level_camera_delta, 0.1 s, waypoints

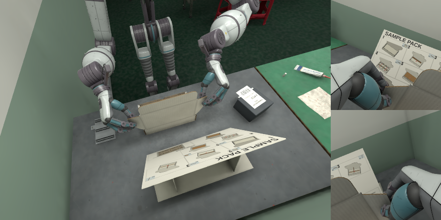R -179 545 259, 74 64 -21, -27 0 -96, 0, tips 20 48 153, 30 65 154, 6 70 155. L 127 539 349, -52 65 -56, -73 -1 68, 0, tips 21 -47 153, 30 -65 154, 6 -69 155. Base. Camera 1489, -7 86 50, 100 8 0

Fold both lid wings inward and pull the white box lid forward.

R504500507500520500500t503510497i500493497m501493497 L494499504499479499500t502491497i500506498m500506497 B500500500
